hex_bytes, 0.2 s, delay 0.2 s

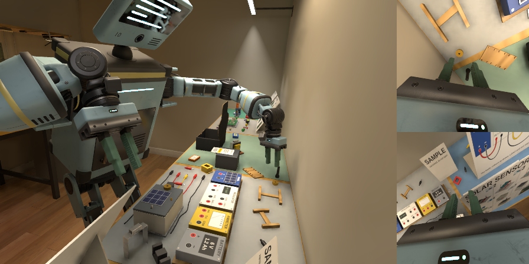R -128 193 399, 44 83 -35, -60 -1 -80, 27. L 349 401 923, 10 99 -9, -47 12 87, 40. Base. Camera 505, 1 29 96, 100 -5 0

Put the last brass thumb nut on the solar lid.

800800800800800800C157C77C783D7A68419B3A26800800800
